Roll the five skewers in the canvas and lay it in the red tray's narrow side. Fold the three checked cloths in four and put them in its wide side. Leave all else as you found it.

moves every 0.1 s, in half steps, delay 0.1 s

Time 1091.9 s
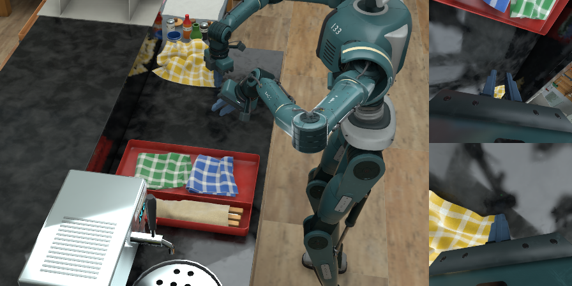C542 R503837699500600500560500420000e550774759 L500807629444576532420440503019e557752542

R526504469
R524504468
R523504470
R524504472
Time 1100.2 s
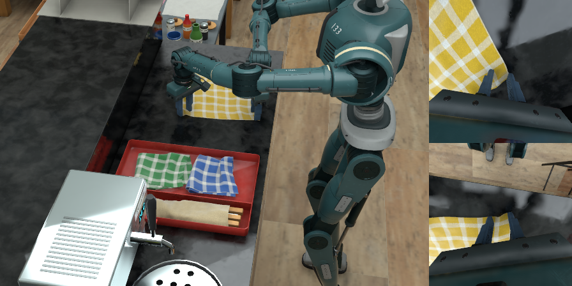C542 R534837660500600500522500402031e543782735 L474837663500600500428500431029e522763608

R498504506501500498495
R499504504499500497495 L502504501500500500495
R499504504500500500495 L502504504
R499504504500500500495 L502504504500500500495
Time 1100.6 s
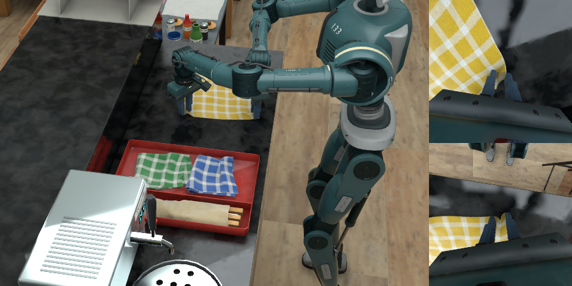C542 R534837661500600500522500402022e543782736 L475837663500600500428500431019e522763608

R499504504500500500495 L505504503
R499504504500500500495 L503504502500500500496
R499504504500500500496 L503504502
R498504506501500498497 L502504504500500500497
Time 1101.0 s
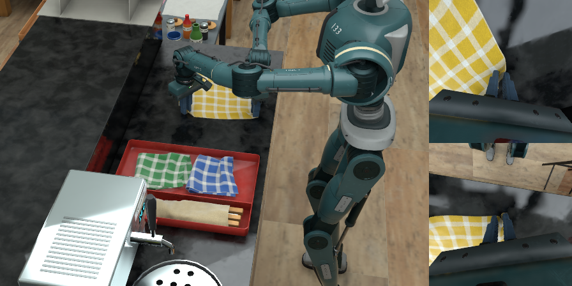C542 R534837662499600500522500402012e543782737 L476837664500600500428500431010e522762608

R498504506501500498497
L501504503500500500497
R499504504500500500497 L503504502
R498504506 L503504502
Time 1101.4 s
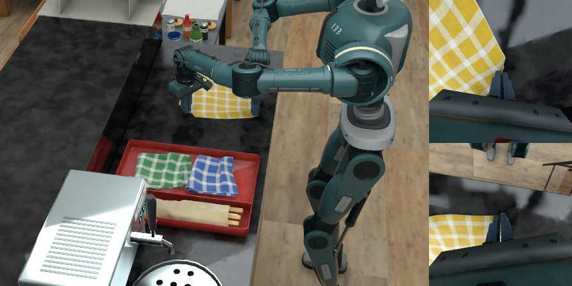C542 R534837662500600500522500403005e543781737 L476837664500600500428500431003e522762608

L501504503
hold
L502504501500500500505
R502504501500500500505
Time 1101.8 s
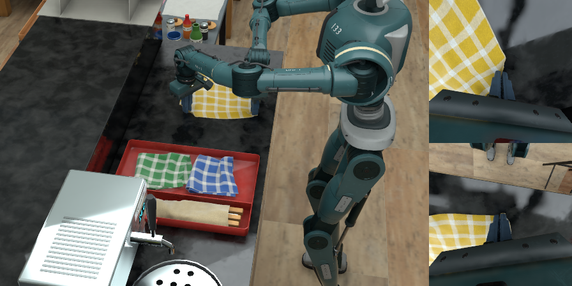C542 R533837663500600500522500403003e543781738 L476837665500600500428500431003e522762608

hold
hold
hold
R502500501 L500498500
R500494500 L501492498
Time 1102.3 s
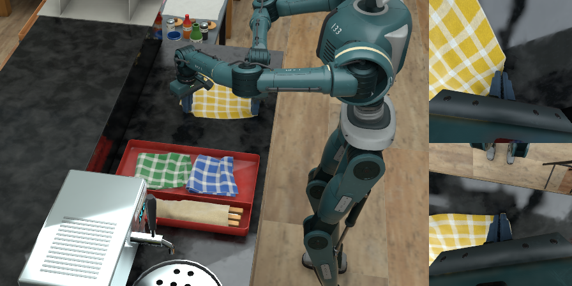C542 R533837663499600500522500403003e543781738 L477837665500600500428500431003e522762608

R499486497 L501484498
R502480494 L502478497
R503476495 L503474495
R502476494 L503474495
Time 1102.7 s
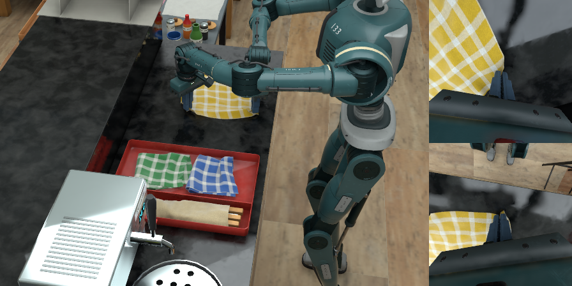C542 R534834662499600500522500403003e543780737 L477834664500600500428500431003e522761607

R503476492499504497500 L505472496499498497500
R504474491501508498500 L506472495499496497500
R505472489500508500500 L508470491499496497500
R510468485500508500500 L511468488499496497500
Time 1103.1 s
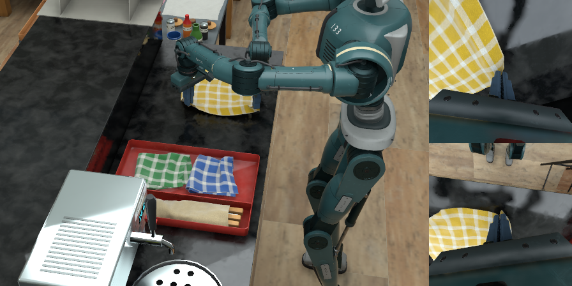C542 R534828660500600500519500402003e542778736 L478827663501600500429500429003e522758605

R511466483500508500500 L513466487499496497500
R511466481500508500500 L513464487499496497500
R513466480500508500500e492478480 L515462486498496496500e504472483
R515464478500508500500 L515462486498496496500
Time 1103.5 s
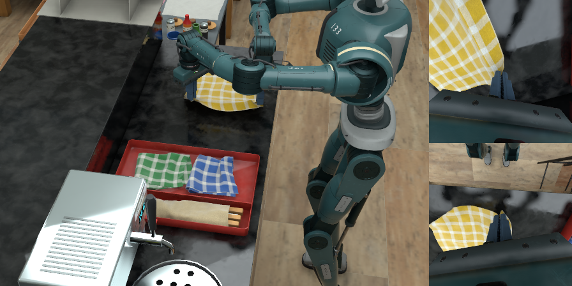C542 R537821657500600500513500401003e541775732 L481819660503600500431502427003e522754600

R516462477500508500500 L516460484499494497500
R516460477500508500500e492470476 L516460484
R516462477500508500500e492454480 L516460484499496497500
R515462478498508499500e494456481 L516460484499496497500
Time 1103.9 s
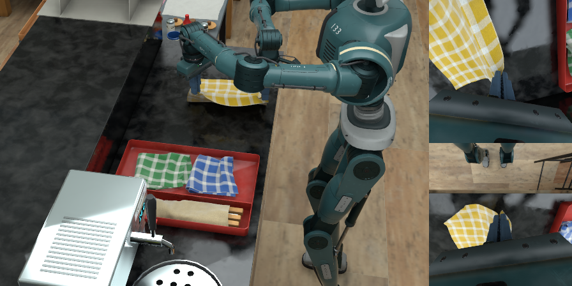C542 R540812652500600500507500400003e539770727 L484810657504600499434502425003e523748596

R513464480498508499500 L513462485499494497500
R511462481500508500500e497466483 L512462486
R510462482500508500500e498452482 L512462486498496499500e501490491
R511462483500506500500e500460483 L512460486498496499500e506474492
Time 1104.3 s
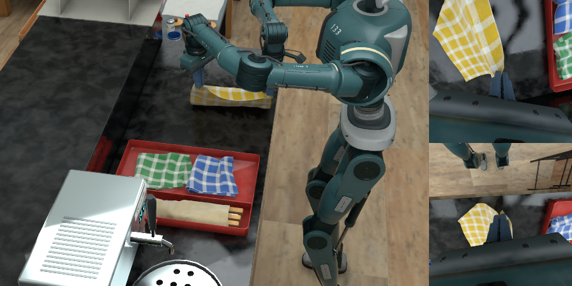C542 R543804647500600500500500400003e538761723 L487802654506600499436503423003e525744592

R511460483500504500500e500474478 L512460486499498497500
R510458482500504500500e501474477 L510458485499498497500
R511458481500506500500e504460481 L510456485
R511458481500506500500e507446483 L510456485498498499500
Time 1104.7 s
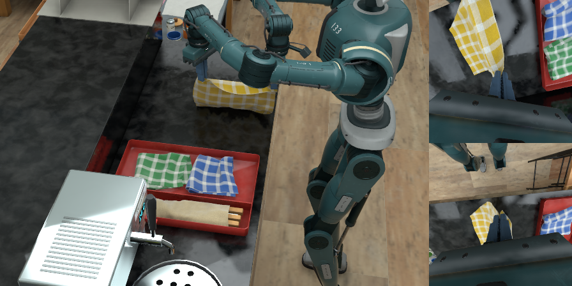C542 R546795644500600500497500400003e538753718 L490793651507600499438504422003e526739589

R510456482e508450481 L510454485498496499500
R511456483500504500500e509454487 L510456485
R510458482498506499500e512452486 L510456485501498498500
R510458482498506499500e511460483 L510458485499498497500
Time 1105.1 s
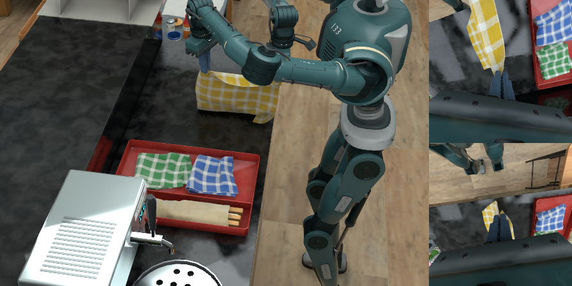C542 R548785640500600500493500400003e540742715 L492783648508600498439504421003e528734586

R508460484500504500500e510470482 L509460487499496497500
R506464487500504500500e512464486 L508464488
R506468487500504500500e516458491 L507468490498498499500
R508472488500504500500e514466490 L507472490498498499500
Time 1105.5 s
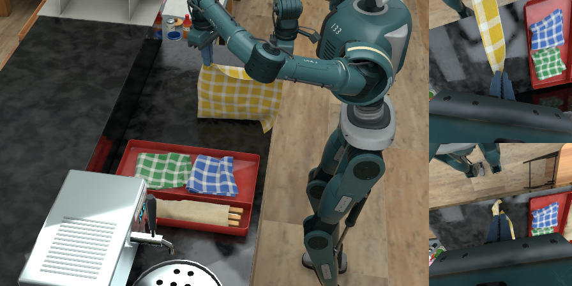C542 R549777637500600500490500401003e543734711 L494775645509600499441505419003e530731584

R506476492500506500500 L506476492500496500500
R504480493500506500500 L503480492
L502490497
L500496500499500497500
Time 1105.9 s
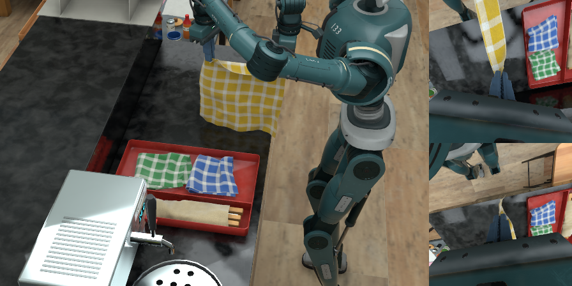C542 R551772635500600500486500401003e545728709 L495769643510600498443504418003e532728583

R498500499
L500502500500500500500
R500500500
L500500500
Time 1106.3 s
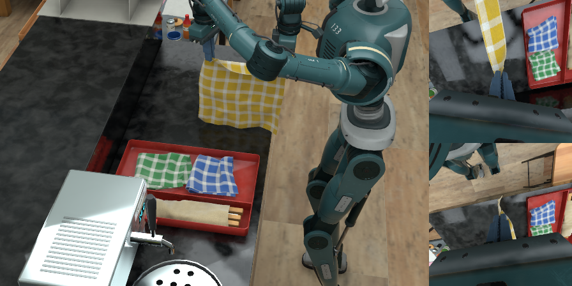C542 R551772635500600500486500401003e545728709 L495769643511599498442505418003e532728583

hold
hold
hold
hold
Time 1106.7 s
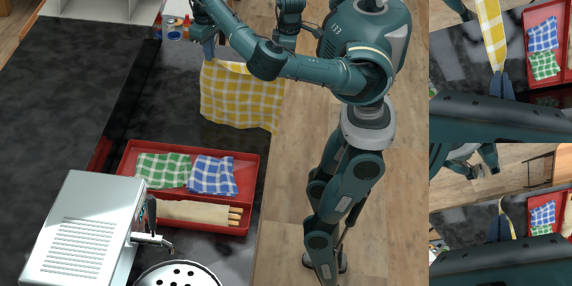C542 R551772635500600500486500401003e545728709 L495769643511599498443505418003e532728583

hold
hold
hold
hold
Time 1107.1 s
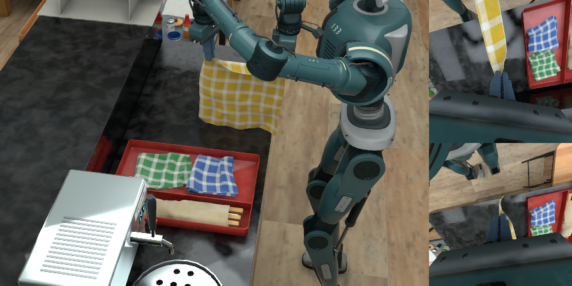C542 R551772635500600500486500401003e545728709 L495769643511599498443505418003e532728583

hold
hold
hold
hold
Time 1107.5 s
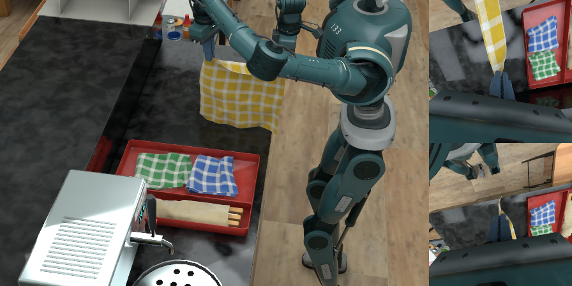C542 R551772635500600500486500401003e545728709 L495769643511599498443505418003e532728583

hold
hold
hold
hold
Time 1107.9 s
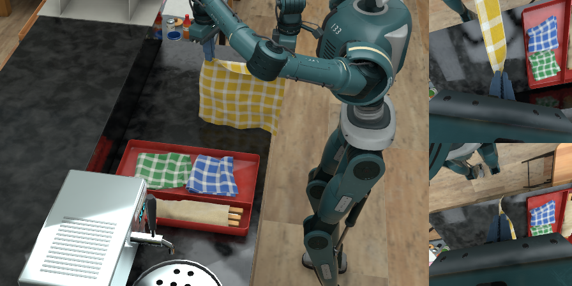C542 R551772635500600500486500401003e545728709 L495769643511599498443505418003e532728583

hold
hold
hold
hold
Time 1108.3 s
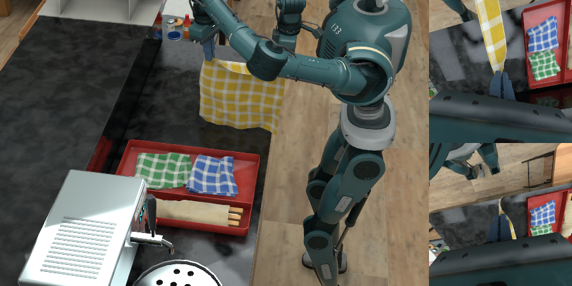C542 R551772635500600500486500401003e545728709 L495769643511599498443505418003e532728583

hold
hold
R501500503 L501502503
R502502508 L502502508
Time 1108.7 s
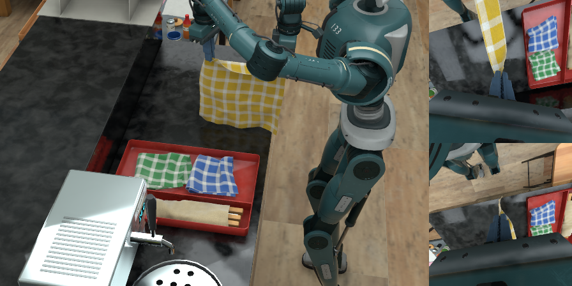C542 R551772635500600500486500401003e545728709 L495769643511599498443505418003e532728583

R502504511 L502504511
R501506513 L501506513
R502506516 L502506516
R503506517 L503506517
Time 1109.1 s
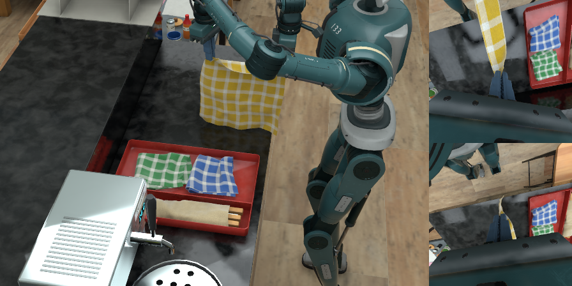C542 R551773637500600500486500401003e544729711 L496770646511599498443505418003e531729585

R503506517 L503506517
R503508517 L503508517
R503510517 L502508518
R502510518 L502510518
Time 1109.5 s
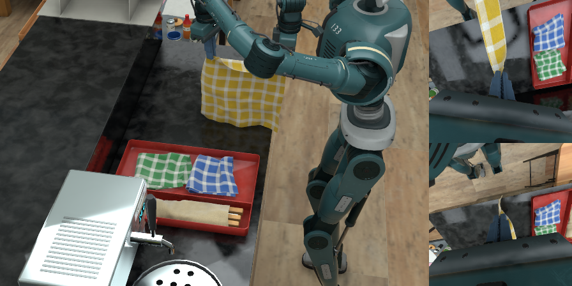C542 R552774641500600500486500401003e544730715 L496772649511599498443505418003e530729587

R504512519 L502512518
R504514519 L504514519
R504514519 L504514519
R504516519 L504516519
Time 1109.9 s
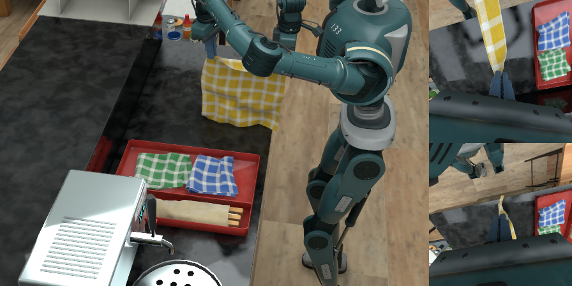C542 R552777645500600500486500401003e543731719 L497774654511599498443505418003e529730590

R503518521 L503518521
R504520522 L503520521
R503520524 L503520524
R503520524 L503522524
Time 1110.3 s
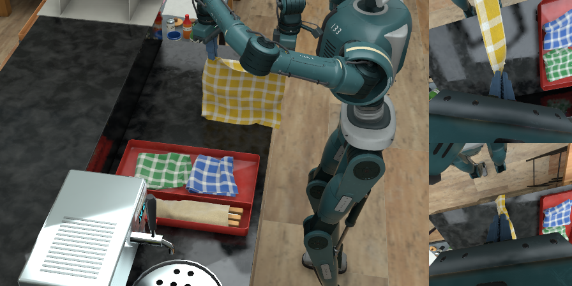C542 R553781649500600500486500401003e542733724 L497778658511599498443505418003e528732593

R503522524 L503522524
R506524523 L504522522
R505524525 L505524525e498502518
R505524525 L505526525
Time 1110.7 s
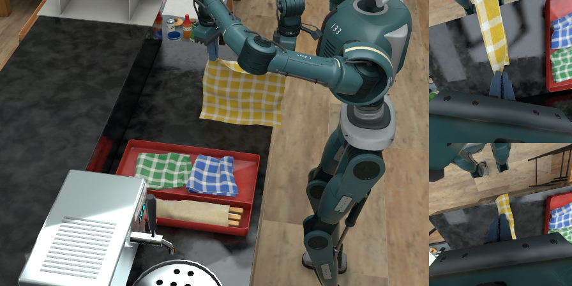C542 R554786655500600500486500401003e542736729 L498784664511599498443505418003e526734597

R503524524 L505524525
R503526524 L503526524
R505526525 L503526524
R504526527 L503526524
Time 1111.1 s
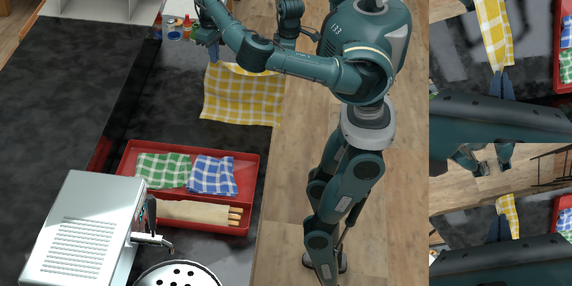C542 R555792661500600500486500401003e542739735 L499789669511599498443505418003e525735602

R504526527 L505524525
R505524525 L505524525
R504524522 L503526524
R504524522 L503524524
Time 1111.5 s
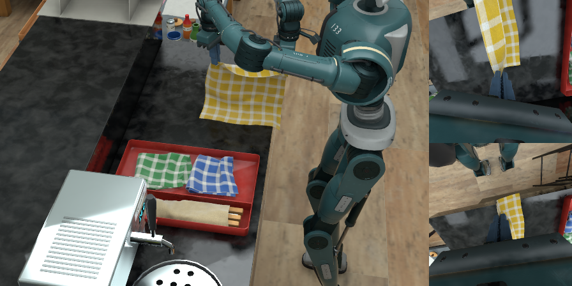C542 R555797666500600500486500401003e542743740 L500795675511599498443505418003e524738606

R503524524 L503524524
R503522524 L503524524
R504522522 L504522522
R503522521 L504520522
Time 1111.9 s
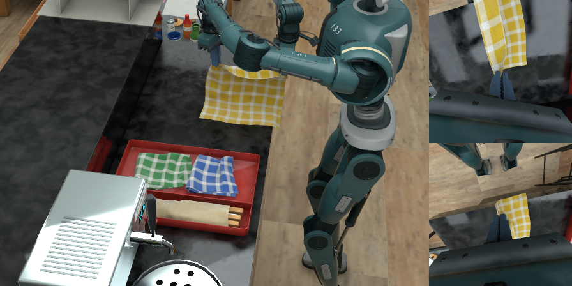C542 R556803672500600500486500401003e543746746 L501800680511599498443505418003e524741611

R503520521 L503520521
R505518521 L503518521
R504518519 L502516518e502502518
R502516518 L503516517
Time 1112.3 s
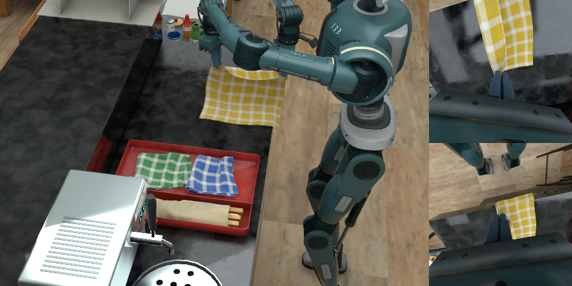C542 R557807676500600500486500401003e545749750 L501804685511599498443505418003e523744616

R502516518 L503516517
R505516518 L504516519
R505514518 L502514518
R503512517e509500516 L502512518
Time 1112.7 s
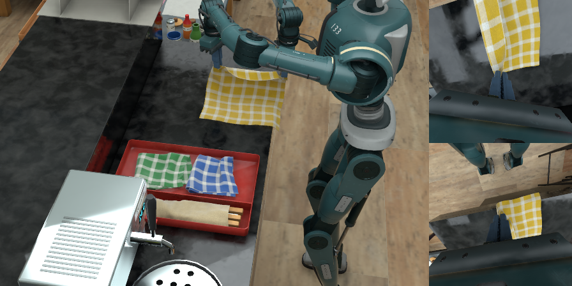C542 R558811680500600500486500401003e546751754 L502808689511599498443505418003e524745620

R502512516 L503512517
R502512516 L503512514
R503510514 L501510513
R502508511 L500508510
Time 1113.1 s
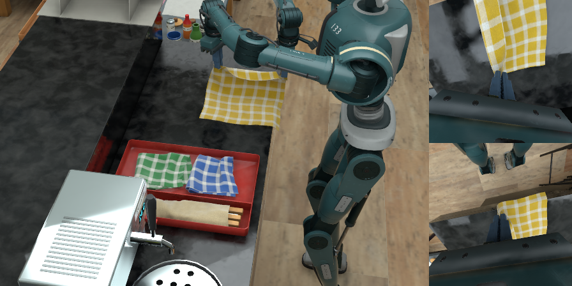C542 R558813683500600500486500401003e548752758 L502810692511599498443505418003e524747623

L501504506
hold
hold
hold
hold
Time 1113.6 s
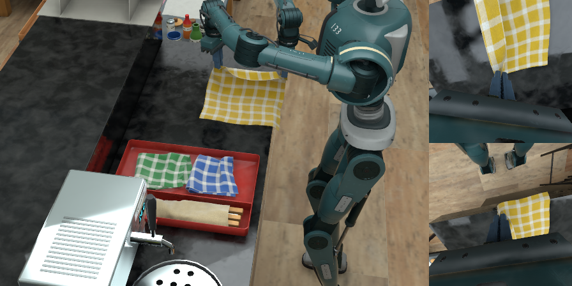C542 R558814685500600500486500401003e549752759 L503811693511599498443505418003e524748625

R498500492 L498500492
R497500483 L497500483
R496500478 L495500475
R495500475 L495500472
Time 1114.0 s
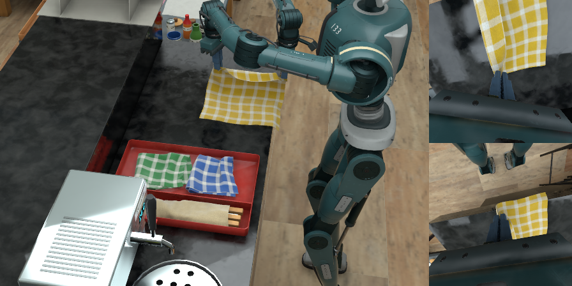C542 R558814682500600500486500401003e548752758 L502811691511599498443505418003e524748623

R496500471 L494502469
R494500469 L494502469
R494500469 L493502468e497492472
R494500469 L494502469
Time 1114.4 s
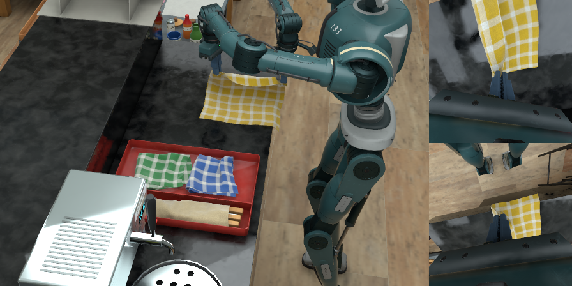C542 R557814676500600500486500401003e545753751 L501812684511599498443505418003e523748616

R495502472 L495504472
R495506475 L495506472
R495510475 L493510471
R496512473 L493514471
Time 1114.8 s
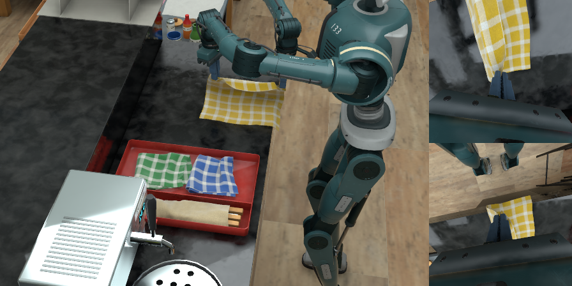C542 R556815670500600500486500401003e542753745 L500813678511599498443505418003e522747610

R495514475 L495516472
R495516475 L496516473
R496516478 L495516475
R496514481 L496518478
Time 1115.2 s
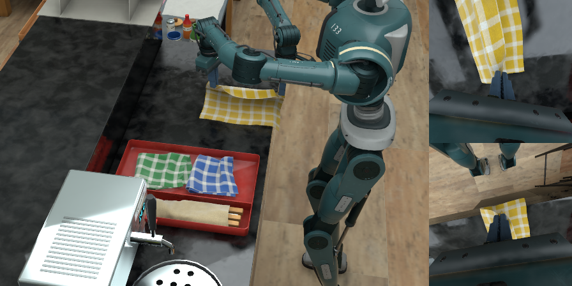C542 R555818664500600500486500401003e540755739 L499816671511599498443505418003e522749605

R495514482 L496518481
R497516483 L495516482
R497516483 L495516482
R497516483 L496518485
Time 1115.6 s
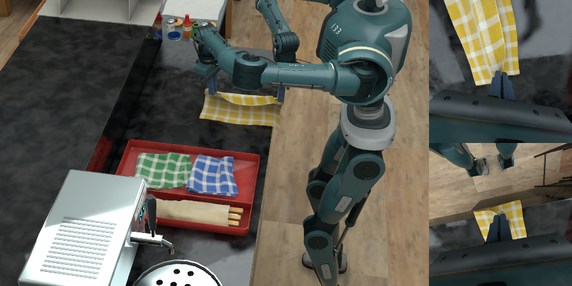C542 R554822660500600500486500401003e539757734 L498820667511599498443505418003e522750601

R497516486 L497520486
R498518489 L496520488e501502491
R498518489 L496520488
R498518489 L498518489
